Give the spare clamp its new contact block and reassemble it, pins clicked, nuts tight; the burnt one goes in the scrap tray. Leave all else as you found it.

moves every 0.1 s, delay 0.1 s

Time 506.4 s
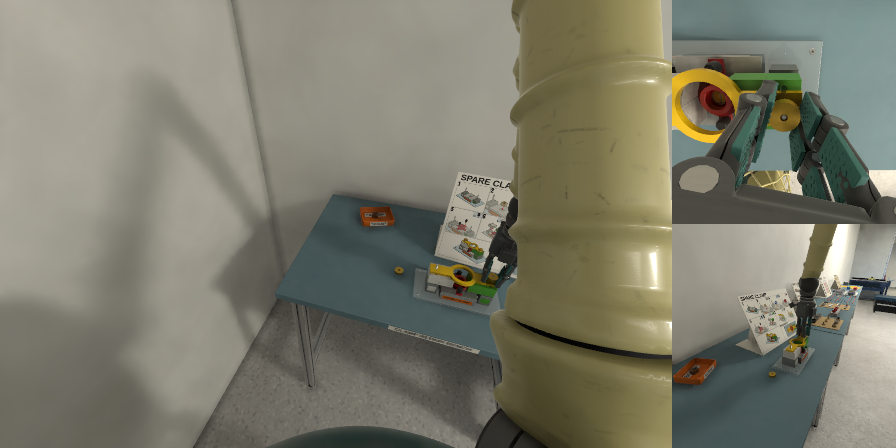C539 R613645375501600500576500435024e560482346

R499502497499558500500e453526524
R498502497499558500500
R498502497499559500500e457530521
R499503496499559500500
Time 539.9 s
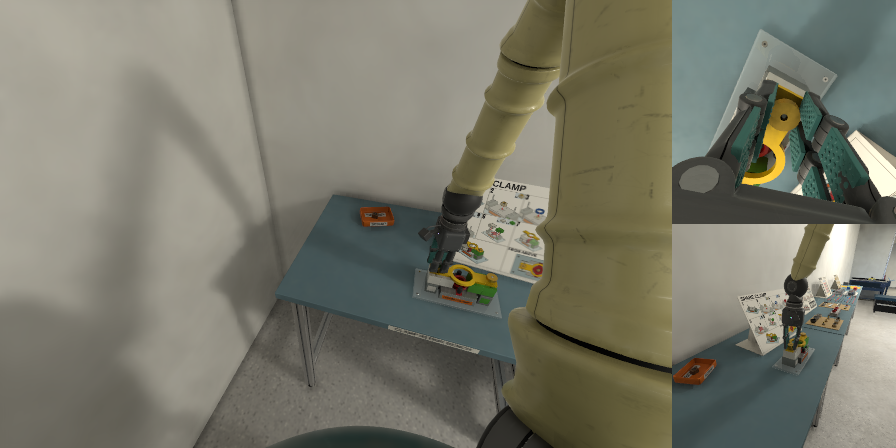C539 R578644386500600500520500598024e564477340

R500502499499559500500
R500502498499559500500
R500502498499559500500e455510510
R500502498499559500500
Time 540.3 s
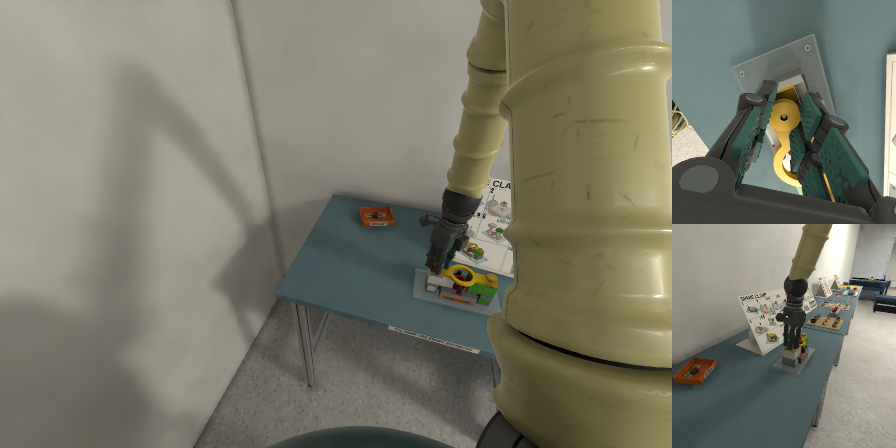C539 R578644386500600501587500549024e550478342

R500502498499558499500
R500502498499558500500e448520510
R500502498499559500500
R500502497499559499500
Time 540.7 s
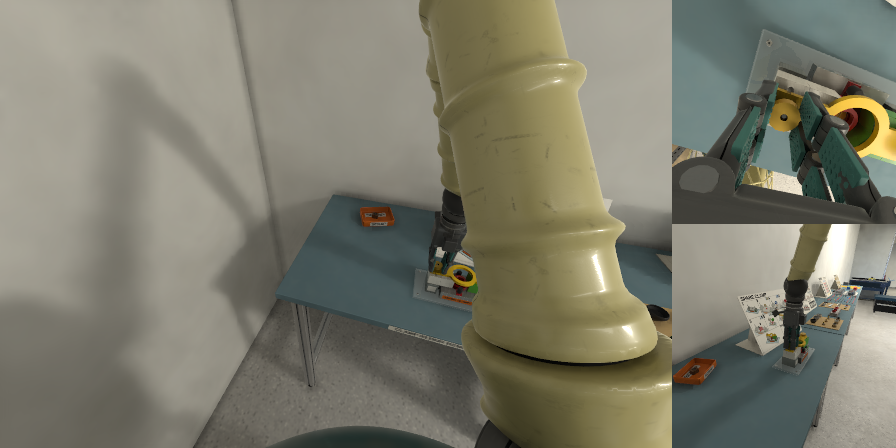C539 R578644386499600501594501465024e530484346

R500502497499559499500
R500502497499559500500e455529509
R500502497499558500500
R500502497499556500500
